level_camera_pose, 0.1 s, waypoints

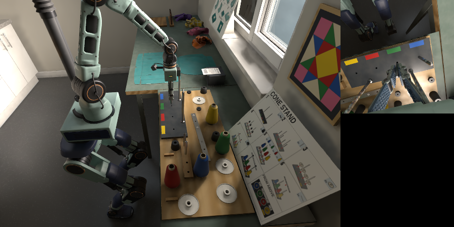R -17 633 838, 0 100 0, -6 0 100, 9. Base. Camera 727, -2 67 74, 100 3 0
R496658459500600500494500600009 B500500500

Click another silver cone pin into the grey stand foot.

R496660459499600501495499600000
